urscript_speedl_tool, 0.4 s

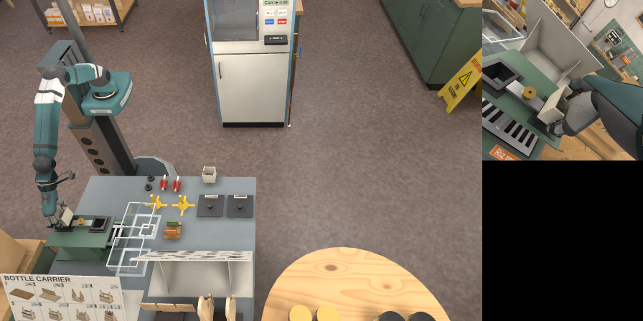R -785 1106 657, 0 100 -1, -5 -1 -100, 53, tips 15 12 124, 23 79 125, 7 80 125. Base. Camera 2067, -4 76 64, 100 5 0

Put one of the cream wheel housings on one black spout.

speedl(in_tool([-0.003, 0.002, 0.000, 0.00, 0.00, 0.00]), a=5)
rq_move(155)
set_thumb([0.000, 0.000, 0.000])
set_index([0.000, 0.000, 0.000])
set_middle([0.000, 0.000, 0.000])
set_base([0.000, 0.000, 0.000])
